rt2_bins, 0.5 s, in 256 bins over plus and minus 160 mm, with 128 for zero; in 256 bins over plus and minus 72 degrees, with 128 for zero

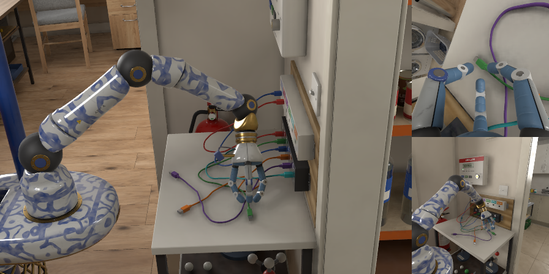R 604 -2 907, 0 -57 -82, 0 82 -57, 27, tips 0 -21 146, 19 11 146, -18 11 146. Base. Camera 553 -1216 1763, -4 88 -48, 100 1 -6

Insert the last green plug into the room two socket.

0 128 114 110 138 128 136 206 128 128 128 128 128 128 128 128 128 128 128 128
